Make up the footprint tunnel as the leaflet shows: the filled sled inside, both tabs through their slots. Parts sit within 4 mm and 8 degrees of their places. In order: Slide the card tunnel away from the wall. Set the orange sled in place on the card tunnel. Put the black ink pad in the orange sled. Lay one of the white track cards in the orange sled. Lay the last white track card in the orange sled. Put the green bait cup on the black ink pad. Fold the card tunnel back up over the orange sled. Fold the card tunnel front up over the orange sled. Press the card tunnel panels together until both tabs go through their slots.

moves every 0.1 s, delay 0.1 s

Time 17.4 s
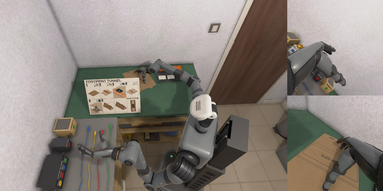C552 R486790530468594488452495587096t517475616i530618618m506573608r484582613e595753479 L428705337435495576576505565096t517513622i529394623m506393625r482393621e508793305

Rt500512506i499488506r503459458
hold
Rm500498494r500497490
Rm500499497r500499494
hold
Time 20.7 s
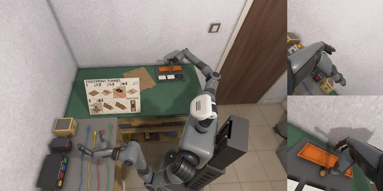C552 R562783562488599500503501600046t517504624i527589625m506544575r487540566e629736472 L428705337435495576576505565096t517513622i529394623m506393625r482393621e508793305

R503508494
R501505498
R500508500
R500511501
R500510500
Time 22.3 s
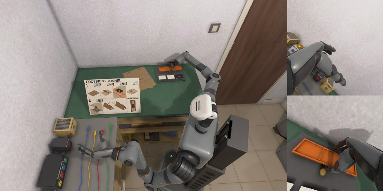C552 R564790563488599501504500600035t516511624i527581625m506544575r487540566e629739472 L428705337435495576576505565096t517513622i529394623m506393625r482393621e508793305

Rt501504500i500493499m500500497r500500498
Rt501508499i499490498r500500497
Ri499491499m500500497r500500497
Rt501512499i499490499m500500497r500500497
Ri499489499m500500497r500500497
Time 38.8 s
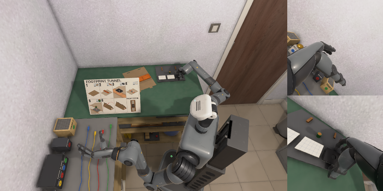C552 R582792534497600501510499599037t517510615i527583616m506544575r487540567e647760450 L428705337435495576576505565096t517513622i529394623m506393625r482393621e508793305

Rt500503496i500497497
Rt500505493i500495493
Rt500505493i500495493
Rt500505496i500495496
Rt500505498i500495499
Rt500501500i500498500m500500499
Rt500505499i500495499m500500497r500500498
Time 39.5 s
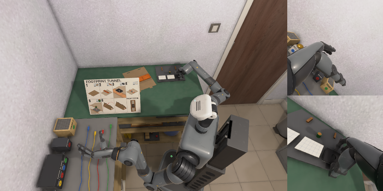C552 R582792534497600501510499599026t517517608i527575609m506544575r487540567e647760450 L428705337435495576576505565096t517513622i529394623m506393625r482393621e508793305

Rt500501499i500499499m500501500r500499500
Rt500503499i500497499m500500499r500500499
Rt500505499i499494498m500500497r500500497
hold
Rm500500497r500500497
Rm500500497r500500497
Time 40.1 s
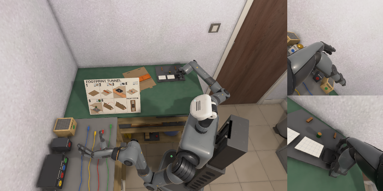C552 R582792534497600501510499599026t517517608i527575609m506544571r487540563e647760450 L428705337435495576576505565096t517513622i529394623m506393625r482393621e508793305

R500499500m500500497
R500496500i500495499m500500497r500500497
R500488500m500500497
R499480503501499500500m500500497r500501498
R495477519500496499500t501504499m500501498e511495511
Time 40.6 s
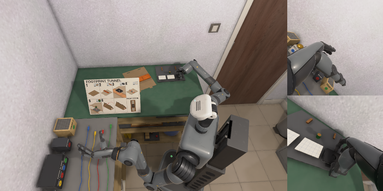C552 R582789534497600501510499599026t517517608i527575609m506544566r487540559e647758451 L428705337435495576576505565096t517513622i529394623m506393625r482393621e508793305

R490479536500495499500r500501499e519493522
R488487549500494500500r500501500e523492529
R487494554500494500500m500500501e523491532
R487497556500494500500t500503499i499496498e522491535
R486498555500494500500m500499502e520490537
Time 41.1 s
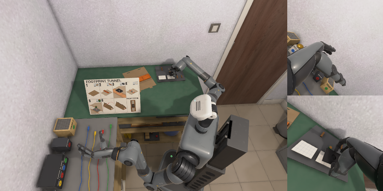C552 R558781533497600502500498600026t517517608i527575609m506545565r487542558e634754465 L427705337435495576575505565096t517513622i529394623m506393625r482393621e508793305

R486499555501494500500r500500501e517491539
R487500556501493500500e514493541
R487502556501493500500t501504499i500495499e511496544
R487503555501494500500m500501499r500500499e507501545
R487504556501494500500m500501498e503505547
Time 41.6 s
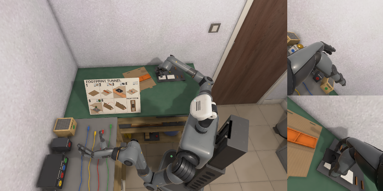C552 R527782532497600501488498599026t517517608i527575609m506544566r487542559e612751477 L428705337435495576575505565096t517513622i529394623m506393625r482393621e508793305

R486506557501493500500r500501498e498510549
R486507557501493500500t500504499e494512549
R486509556501493500500e491510548
R486511553501494500500
R487513547501494500500r500499501e491499538
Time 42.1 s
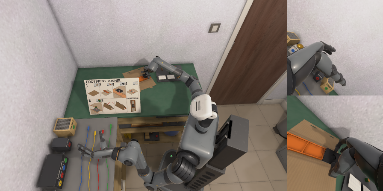C552 R496785531497600501476499597026t517517608i527575609m506545565r486543557e585755479 L428705337435495576575505565096t517513622i529394623m506393625r482393621e508793305

R492517531502495500500m500500501e494499522
R497518514
R498512504501499500500
R499505500
hold
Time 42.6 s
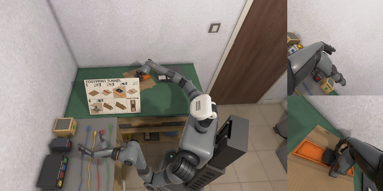C552 R484792530496600501471498596026t517517608i527575609m506545565r487542558e579755478 L428705337435495576575505565096t517513622i529394623m506393625r482393621e508793305

hold
R500501499501499499500
R501502498502498498500
R501503498
R500503499501499499500r500500501
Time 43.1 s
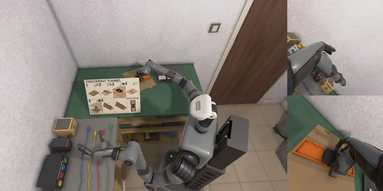C552 R485793531495600503470496595026t517517608i527575609m506545565r487542558e581755478 L428705337435495576576505565096t517513622i529394623m506393625r482393621e508793305

R500504499
R500505500
R500505500
R500504500
hold
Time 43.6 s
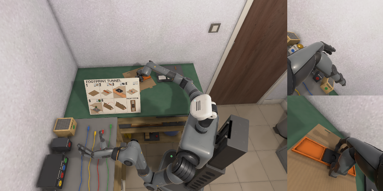C552 R485795531494600504469495595026t517517608i527575609m506545565r487542559e581756478 L428705337435495576576505565096t517513622i529394623m506393625r482393621e508793305

hold
R500503500r500500499
hold
Rm500500499
R500501500
R500500500
R499499501
R498500502
hold
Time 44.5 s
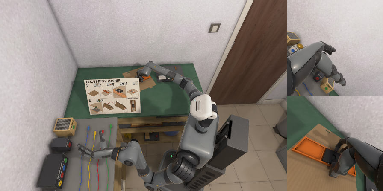C552 R485795531495600504469495595026t517517608i527575609m506545565r487542558e581756478 L428705337435495576576505565096t517513622i529394623m506393625r482393621e508793305

R500501500
R500502500
hold
hold
Rt501503500i500497499m500500501
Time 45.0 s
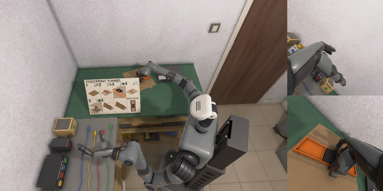C552 R484796530495600504469495595026t517517608i527575609m506545565r487542558e581756478 L428705337435495576576505565096t517513622i529394623m506393625r482393621e508793305

Rt500501500i500499500m500500501
Rt500499500i500501500m500500499
Rt500498500i500502500m500500499
Rt500497500i500503500
Rt500495504i500505504m500499504r500499503
Rm500500506r500499505
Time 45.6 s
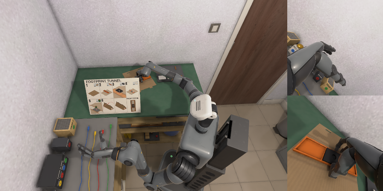C552 R484796530495600504469495595030t517515608i527579611m506544565r487542559e581756478 L428705337435495576576505565096t517513622i529394623m506393625r482393621e508793305

Rm500500506r500499506
Rt500497502m500500506r500499505
Rt500496502
R500501500m500500503r500500502
R500499499
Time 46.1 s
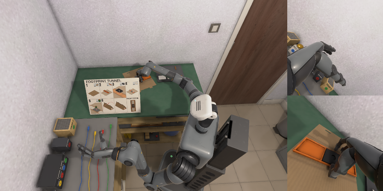C552 R484795530495600503469495595035t517511612i527581613m506544574r487540566e581756478 L428705337435495576576505565096t517513622i529394623m506393625r482393621e508793305

R500493500t500499500
R500483499501501500500t500501499
R501475495500502500500
R505473480500504501500e507492486
R509474462500506501500e511490470
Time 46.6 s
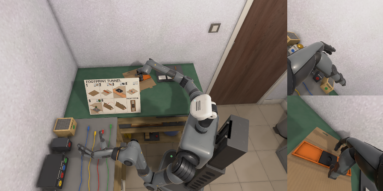C552 R488786531494600503472495596035t517511612i527581613m506544574r487540566e584753479 L427705337435495576575505565096t517513622i529394623m506393625r482393621e508793305

R512482448500507501500e512489457
R514490442500508501500e510486450
R515495440500509501500e506485448
R514496440499509501500e502484448
R514498440499508502500e497489450
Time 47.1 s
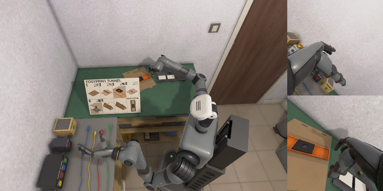C552 R520780532494600503488496599035t517511612i527581613m506544574r487540566e611745478 L428705337435495576576505565096t517513622i529394623m506393625r482393621e508793305

R514500440499508502500e493494451
R515502440499509501500e489503454
R515504441500509501500e485511457
R515507443500509501500e482513460
R514511448499508501500e482512466
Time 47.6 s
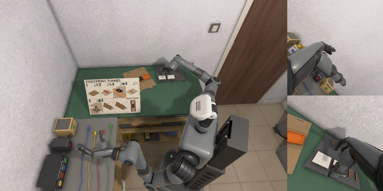C552 R552781534493600502504498600035t517511612i527581613m506544574r487540566e634748467 L428705337435495576576505565096t517513622i529394623m506393625r482393621e508793305

R509516466499506501500
R504519485
R502513496499502500500
hold
R500500500500500500500
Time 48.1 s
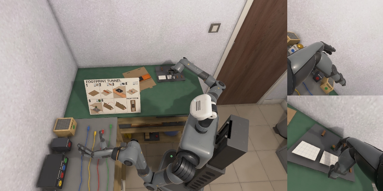C552 R562788535494600502510499600035t517511612i527581613m506544574r487540566e639751462 L427705337435495576576505565096t517513622i529394623m506393625r482393621e508793305

hold
R499501500t500499502i500501502
R499506501
R499510502i500501501
R499512502
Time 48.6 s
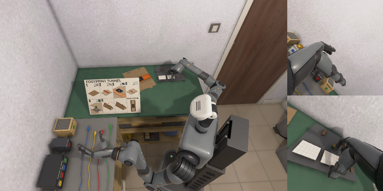C552 R562790534494600502509499600036t517510613i527582615m506544574r487540566e639752462 L428705337435495576576505565096t517513622i529394623m506393625r482393621e508793305

R500513501
R500510500
R500506500
R500503500
R500501500
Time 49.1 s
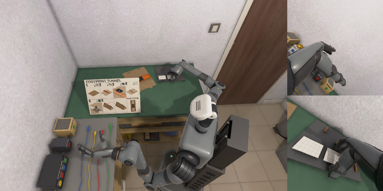C552 R562795534494600502509499600036t517510614i527582615m506544574r487540566e639753462 L428705337435495576576505565096t517513622i529394623m506393625r482393621e508793305

hold
Rt500499500
Rt500502496i500497496
Rt500505494i500495494
Rt500505495i500495495
Rt500505498i500496498
Rt500501500i500501500
Rt500503499i500497499
Rt500504499i500496499m500500497r500500497
hold
